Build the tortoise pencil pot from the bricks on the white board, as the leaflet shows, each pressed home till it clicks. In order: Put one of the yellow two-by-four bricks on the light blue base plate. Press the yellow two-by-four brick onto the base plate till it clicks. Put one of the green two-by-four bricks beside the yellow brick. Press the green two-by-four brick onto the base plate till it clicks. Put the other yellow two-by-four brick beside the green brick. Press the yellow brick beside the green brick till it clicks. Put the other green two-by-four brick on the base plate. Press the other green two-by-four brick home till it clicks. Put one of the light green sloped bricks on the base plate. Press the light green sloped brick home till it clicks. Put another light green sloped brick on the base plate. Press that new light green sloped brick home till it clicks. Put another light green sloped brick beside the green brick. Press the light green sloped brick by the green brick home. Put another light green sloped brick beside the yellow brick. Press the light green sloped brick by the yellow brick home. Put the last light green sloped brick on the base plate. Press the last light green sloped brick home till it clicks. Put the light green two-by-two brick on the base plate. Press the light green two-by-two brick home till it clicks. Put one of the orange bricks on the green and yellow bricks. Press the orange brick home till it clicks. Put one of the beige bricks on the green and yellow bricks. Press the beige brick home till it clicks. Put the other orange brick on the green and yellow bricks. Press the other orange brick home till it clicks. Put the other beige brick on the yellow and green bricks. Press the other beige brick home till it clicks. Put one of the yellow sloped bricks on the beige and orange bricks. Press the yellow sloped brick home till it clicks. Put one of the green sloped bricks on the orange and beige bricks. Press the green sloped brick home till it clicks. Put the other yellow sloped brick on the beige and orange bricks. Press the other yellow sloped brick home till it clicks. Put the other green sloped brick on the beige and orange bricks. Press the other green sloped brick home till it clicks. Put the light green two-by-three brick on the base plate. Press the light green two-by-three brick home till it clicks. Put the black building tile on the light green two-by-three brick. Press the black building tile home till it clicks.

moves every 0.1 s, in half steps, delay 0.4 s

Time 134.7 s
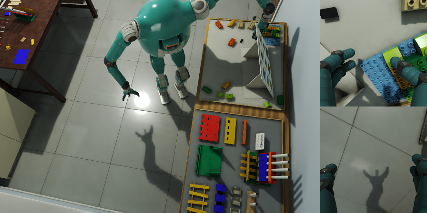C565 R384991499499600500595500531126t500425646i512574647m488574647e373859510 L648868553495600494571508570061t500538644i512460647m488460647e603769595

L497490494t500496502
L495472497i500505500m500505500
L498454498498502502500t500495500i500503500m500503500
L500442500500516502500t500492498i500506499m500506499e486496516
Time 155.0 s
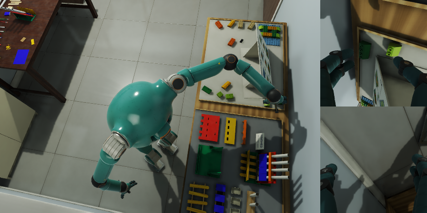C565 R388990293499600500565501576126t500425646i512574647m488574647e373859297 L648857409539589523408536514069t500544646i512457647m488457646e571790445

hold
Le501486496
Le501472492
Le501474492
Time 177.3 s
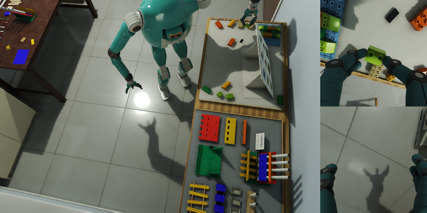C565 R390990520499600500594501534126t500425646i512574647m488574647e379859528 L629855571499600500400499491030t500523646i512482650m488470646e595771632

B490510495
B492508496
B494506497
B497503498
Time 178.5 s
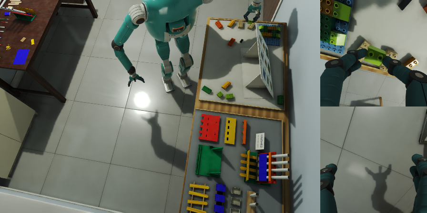C565 R395990536499600500595501531126t500425646i512574647m488574647e384859547 L636855577499600500400499495030t500523646i512482650m488470646e605771641

L608516508499500492500
L606518508499500492500e535514462
L598522508499500492500e535516461
L582524506499500494500e531512461
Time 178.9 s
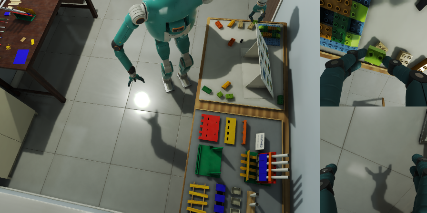C565 R395990536499600500595501531126t500425646i512574647m488574647e384859547 L648857578501600500400501495030t500523646i512482650m488470646e608769637

L557524504
L537520503499500496500
L516512502
L504504501
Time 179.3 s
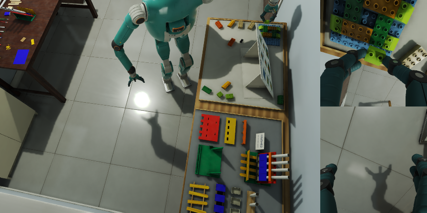C565 R395990536499600500595501531126t500425646i512574647m488574647e384859547 L670861580505600499400505495030t500523646i512482650m488470646e616771629

hold
hold
L500502498496496501500
L497506496494492501500
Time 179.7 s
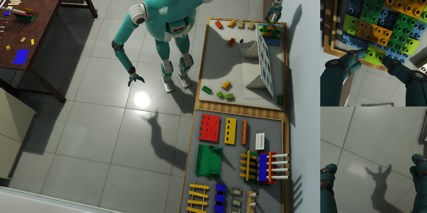C565 R395990536499600500595501531126t500425646i512574647m488574647e385859547 L677864580507600498400507495030t500523646i512482650m488470646e620772623

L498516498496494501500
L500524498
L499524496
L499516496
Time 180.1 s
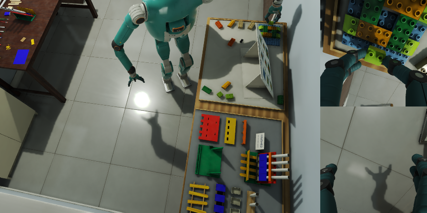C565 R395990536499600500595501531126t500425646i512574647m488574647e385859547 L677865580507600497401507492030t500523646i512482650m488470646e620773623

L500510498
L500506500
L500506500
L500506500
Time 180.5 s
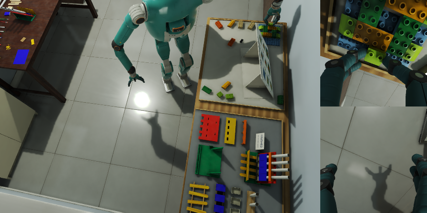C565 R395990536499600500595501531126t500425646i512574647m488574647e385859547 L676869579507600496401506491030t500523646i512482650m488470646e621773621

L500506500
L500506500
hold
hold
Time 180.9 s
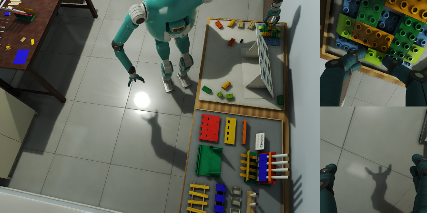C565 R395990536499600500595501531126t500425646i512574647m488574647e385859547 L676871579507600496401506491030t500523646i512482650m488470646e621773620

Lt500501500i500514496
L500506500i500505499
Li500499500m500499500
L500502500t500501500i500497500m500497500e501494494
L503496504t500502500i500496500m500496500
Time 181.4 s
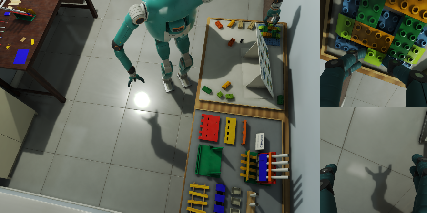C565 R395990536499600500595501531126t500425646i512574647m488574647e385859547 L676871579507600496401507491029t500523646i512481650m488470646e621773620

L507492505t500503500i500496499m500495500
L509478505t500512499i500485497m500488500
L510464502t500519499i500479497m500484500
L516468502502500498500t500516499i500483497m500489500
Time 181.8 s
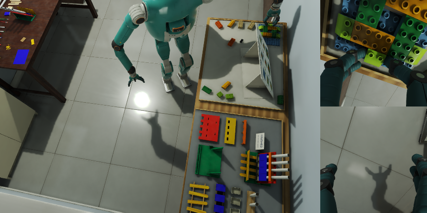C565 R395990536499600500595501531126t500425646i512574647m488574647e385859547 L676872579507600496401506491033t500525646i512480650m488470646e622773619

L522480497504500497500t500506500i500491499m500496500
L529492494506500497500i500498499m500503500
L535498493507500495500m500505500
L528504496m500505500
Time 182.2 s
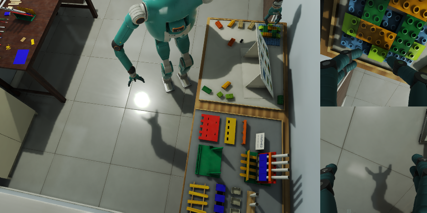C565 R395990536499600500595501531126t500425646i512574647m488574647e384859547 L678867580507600496401507491055t500536646i512468648m488459647e621772621

L514508498504500497500t500499500
L506512501
L502514500
L500518500
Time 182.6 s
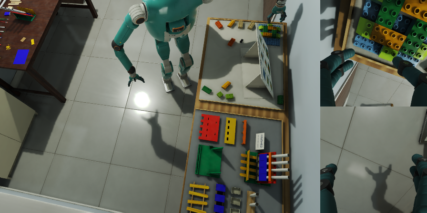C565 R395990536499600500595501531126t500425646i512574647m488574647e384859547 L684865579510600499401509491067t500542645i512460647m488457647e623772616

L498522500
L498524500
L498526500t500503501
L500526500t500505502
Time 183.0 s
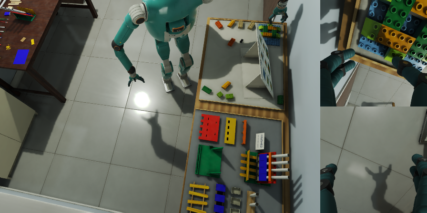C565 R395990536499600500595501531126t500425646i512574647m488574647e384859547 L686867579511599501401511491064t500540645i512460647m488459647e624772613

L502526500
Lt500508502
Lt500509503
L504522499t500499502i500504500m500504500
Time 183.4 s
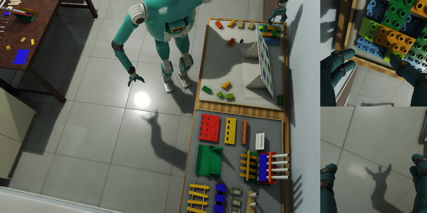C565 R395991536499600500595501531126t500425646i512574647m488574647e385859547 L685868579509600500401509491060t500537644i512460647m488459647e625773612

L504508499t500497502i500511500m500511500
L506492499t500496501i500510500
L506474501t500496501i500505500m500505500
L502458500t500497500i500502500m500502500
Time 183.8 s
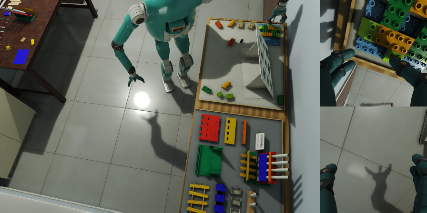C565 R395991536499600500595500531126t500425646i512574647m488574647e385859547 L685869579508600500401508491059t500536644i512460647m488459647e625773611

L498444500500498498500t500487497i500510498m500510498
L496436499500496500500t500499500i500501500m500501500
L493416491500494500500m500501500
L485396484500494502500t500505501i500497501m500497501
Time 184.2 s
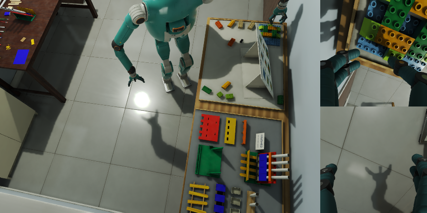C565 R395990536499600500595501531126t500425646i512574647m488574647e384859547 L686866579509600501401509491047t500533646i512469647m488469647e624772613

L476386473500492502500
L466388463500492502500
L456396452500490502500e496496503
L451406445500490502500e503500493
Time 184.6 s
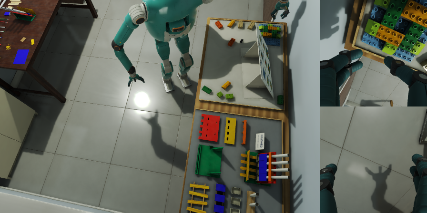C565 R395990536499600500595501531126t500425646i512574647m488574647e384859547 L685852578510599501401510489039t500528645i512472646m488472646e621770619

L444414436500490502500
L437422427500488502500
L432434421501488504500
L429442418499488504500
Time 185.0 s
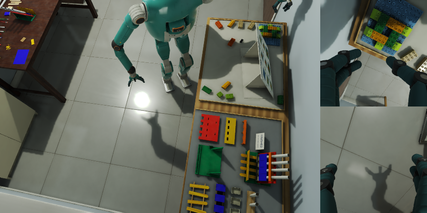C565 R395990536499600500595501531126t500425646i512574647m488574647e384859547 L678828570510600502402510483043t500531645i512471647m488471647e619767622

L427452414499488504500
L424460412500486502500
L422468410500486502500
L420476409498486502500
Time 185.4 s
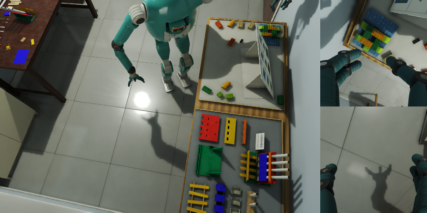C565 R395990536499600500595501531126t500425646i512574647m488574647e384859547 L665811555509600502404509474043t500531645i512471647m488471647e621766617

L419482407499486504500
L417488407499486504500
L417494405500486502500e505500410
L419500407500486502500e498496407
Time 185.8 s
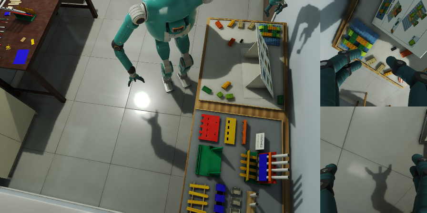C565 R395990536499600500595501531126t500425646i512574647m488574647e384859547 L649801537507600503407508465043t500531645i512471647m488471647e625767604

L419506407498484502500e492496408
L419514407498484502500
L419518407498486502500
L422524408498486502500
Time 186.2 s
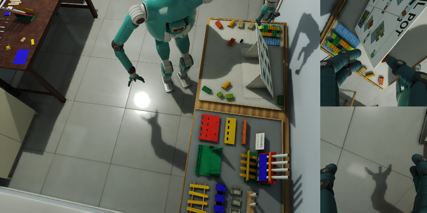C565 R395990536499600500595501531126t500425646i512574647m488574647e384859547 L631799517505600503411506456043t500531645i512471647m488471647e628767585

L422532410498486502500
L422538412498486502500
L424544412498486500500
L427548414498486500500
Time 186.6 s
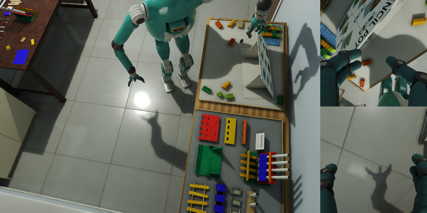C565 R395990536499600500595501531126t500425646i512574647m488574647e384859547 L613801497504600503416505446043t500531645i512471647m488471647e625767565

L427554418498488502500
L429562419496488503500e449518427
L434568423496488501500e448524435
L437574427498488500500
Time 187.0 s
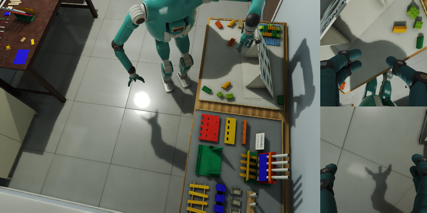C565 R395990536499600500595501531126t500425646i512574647m488574647e384859547 L597809478502600503422503437043t500531645i512471647m488471647e618770545

L441586432498490500500
L446592435498490500500
L451596443498490500500
L458602450498492500500
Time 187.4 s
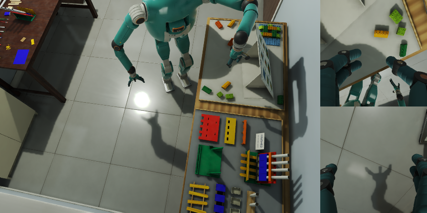C565 R395990536499600500595501531126t500425646i512574647m488574647e384859547 L581822460501600501428502430043t500531645i512471647m488471647e607775529

L468598460496494501500
L476590471498494500500
L485570482498496500500
L490550489498498500500
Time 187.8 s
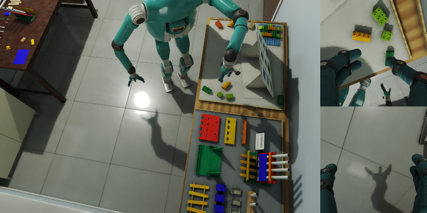C565 R395990536499600500595501531126t500425646i512574647m488574647e384859547 L569841447500600502434501425043t500531645i512471647m488471647e594785517

L495526495
hold
hold
hold
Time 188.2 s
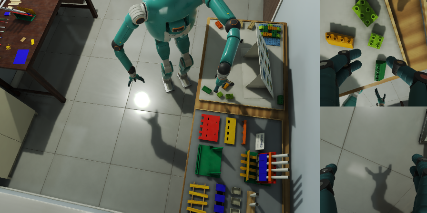C565 R395990536499600500595501531126t500425646i512574647m488574647e384859547 L563860440500600501437501422043t500531645i512471647m488471647e584795511

L510512497
L517528491
L515540492500502500500
L507542495
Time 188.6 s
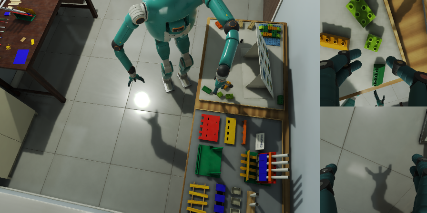C565 R395990536499600500595501531126t500425646i512574647m488574647e384859547 L563864439500600500437500422043t500531645i512471647m488471647e583797511

L504534499
L502526500
hold
L500504500
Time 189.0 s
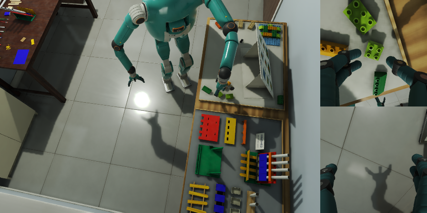C565 R395990536499600500595501531126t500425646i512574647m488574647e384859547 L565870438500600500437500422043t500531645i512471647m488471647e582800511

hold
hold
Lt500493500i500512501
Li500513501
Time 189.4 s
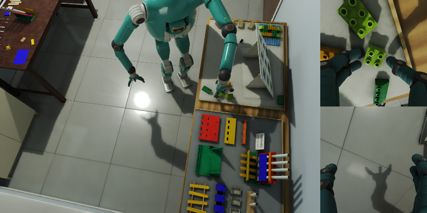C565 R395990536499600500595501531126t500425646i512574647m488574647e384859547 L566874438500600500437500422043t500531645i512471647m488471647e580803510

Li500513500
Li500515498
Lt500498500i500516497
Lt500496500i500515497
Lt500493499
Lt500489498
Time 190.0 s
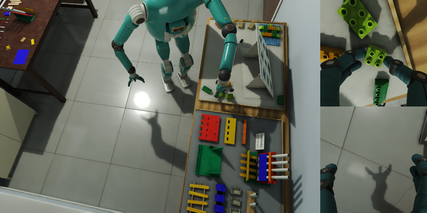C565 R395990536499600500595501531126t500425646i512574647m488574647e384859547 L566874438500600500437500422032t500525645i512480648m488471647e581803510

Lt500486497i500512496
Lt500483495
hold
hold
L502474500500498500500
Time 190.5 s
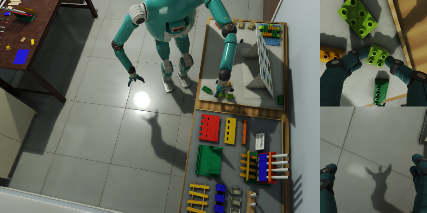C565 R395990536499600500595501531126t500425646i512574647m488574647e384859547 L566874438500600500437500422032t500527647i512485649m488471647e581803510

L502444502500494500500
L503410504500488500500
L503394508500484500500
L507382509500480500500
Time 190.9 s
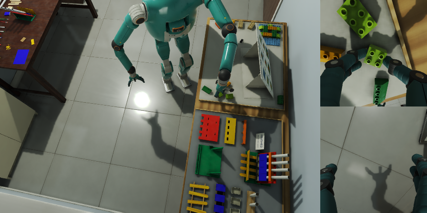C565 R395990536499600500595501531126t500425646i512574647m488574647e384859547 L565874438500600500437500422030t500524646i512482650m488471647e581803510

L512382514502476500500
L517382520502474502500
L522384523502474500500
L526384528502472500500
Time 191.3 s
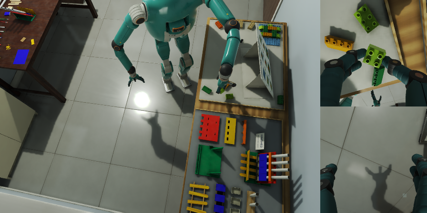C565 R395990536499600500595501531126t500425646i512574647m488574647e384859547 L566857439500600499443500418029t500522645i512481650m488471647e585794511

L531388534502470500500
L538392541502468500500
L543398546502466500500
L550404553502466500500e531438544
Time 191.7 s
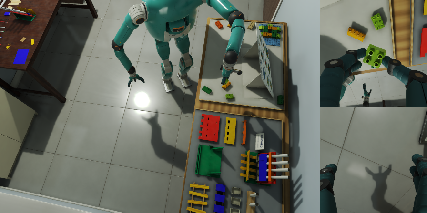C565 R395990536499600500595501531126t500425646i512574647m488574647e384859547 L570832442501600500459500409029t500522645i512481650m488471647e589781514

L555410559502464500500e532428554
L562416566502464500500e531430562
L567428569502464502500e534442566
L572442574502462502500e539456569
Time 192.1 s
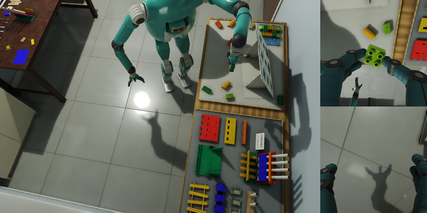C565 R395990536499600500595501531126t500425646i512574647m488574647e384859547 L578808451501600501482501402029t500522645i512481650m488471647e594769520

L575442580500462500500e539458575
L579462583502462500500e540470577
L581474585502460502500
L583486585502460502500
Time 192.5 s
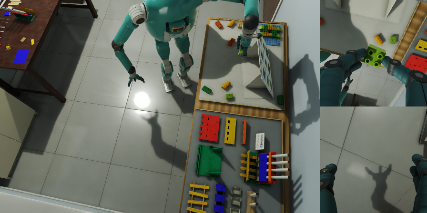C565 R395991536499600501595501531126t500425646i512574647m488574647e384859547 L591791464501600503509503400029t500522645i512481650m488471647e602755533

L586496586502462500500
L586510586504462499500
L582522587504460499500
L579536583502460502500
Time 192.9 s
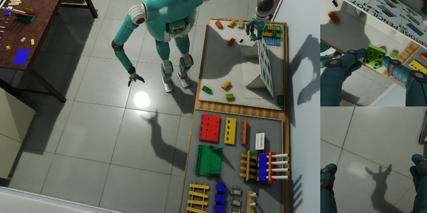C565 R395990536499600500595501531126t500425646i512574647m488574647e384859547 L608781482499600503537503407029t500522645i512481650m488471647e611749551

L579544581502462502500
L576556578502464500500
L572564574502464500500
L567574569502464502500
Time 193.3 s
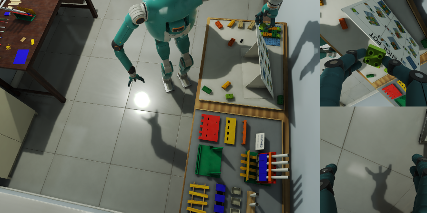C565 R395990536499600500595501531126t500425646i512574647m488574647e384859547 L626783500498600504563504422029t500522645i512481650m488471647e620753567

L562580564500464502500
L559588560500464500500
L555592555502466500500
L548598550502468500500
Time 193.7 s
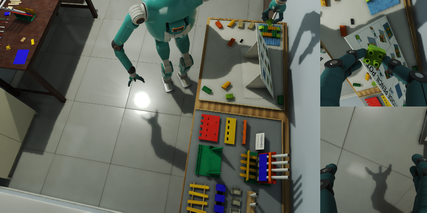C565 R395990536499600500595501531126t500425646i512574647m488574647e384859547 L642794517497600504582505443029t500522645i512481650m488471647e626761583

L543602544500470500500
L538606541500472500500
L536610535500474500500
L531614530500476500500
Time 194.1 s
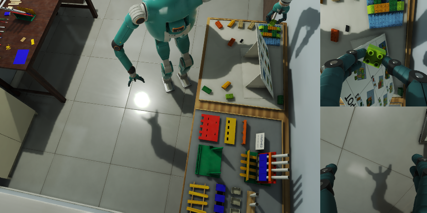C565 R395990536499600500595501531126t500425646i512574647m488574647e384859547 L655813531495600504594506466029t500522645i512481650m488471647e627768595

L526612526500476500500
L519602519500480500500
L514588514500486500500
L509570509500490500500
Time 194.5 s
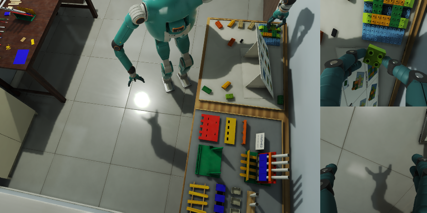C565 R395990536499600500595501531126t500425646i512574647m488574647e384859547 L664836539493600503599507487029t500522645i512481650m488471647e627771601

L507552505500492498500
L505528503
L500508502498498500500
hold
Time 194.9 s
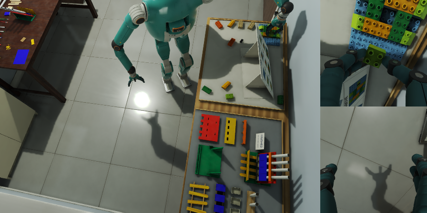C565 R395990536499600500595501531126t500425646i512574647m488574647e384859547 L668858544492600503600508501029t500522645i512481650m488471647e629773598

L500500500500500500500
hold
L502500500506498501500
L502502502510494502500
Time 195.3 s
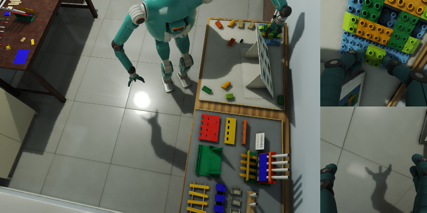C565 R395990536499600500595501531126t500425646i512574647m488574647e384859547 L669865545493600502600507505029t500522645i512481650m488471647e629774595

L502514502
L502524502
L503524504
L503516504
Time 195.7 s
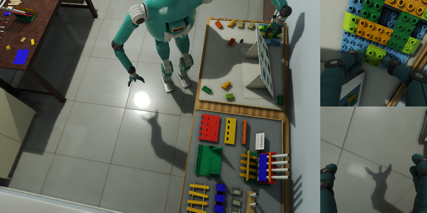C565 R395990536499600500595501531126t500425646i512574647m488574647e384859547 L669865545492600503600508506029t500522645i512481650m488471647e629774595

L501510504
L500506502
L500506500
L500506500
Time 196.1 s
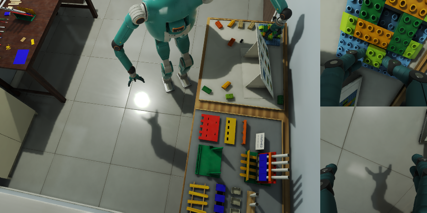C565 R395990536499600500595501531126t500425646i512574647m488574647e384859547 L669869546491599506599508508029t500522645i512481650m488471647e630776591

L500506500
L500504500
L500504500
hold
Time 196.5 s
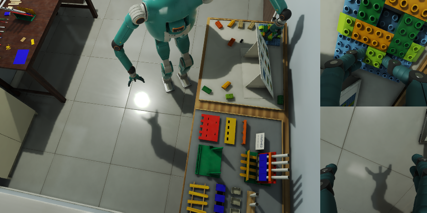C565 R395990536499600500595501531126t500425646i512574647m488574647e384859547 L670871546491599506599508508029t500522645i512481650m488471647e630776591

hold
L500504500t500502500i500513496
L500506500t500501500i500504499
L500504500i500499500m500499500
L500502500t500501500i500497500m500497500
L498498498t500502500i500496500m500496500
